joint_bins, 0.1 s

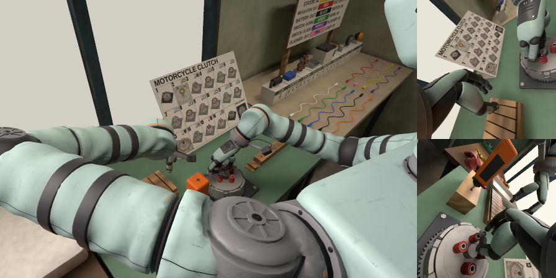R joints 43 20 -41 95 -144 86 122, 426 28 98, 4 4 -100, 4 100 4, 6, tips 14 25 90, 15 51 91, 5 37 60. L joints 84 68 -98 118 58 -47 77, 470 169 151, 0 0 -100, -89 46 0, 28, tips 13 -19 104, 20 -59 106, 6 -59 105. Torso joints 301. Base. Camera -42 341 709, 66 -37 -65, -45 -89 6

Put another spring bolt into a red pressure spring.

127 128 128 128 128 128 128 15 128 128 128 128 128 128 128 128 128 128 128 128 128 128 128 128 88 128 128 128 128 128 128 128 128 128 128 128 128 128
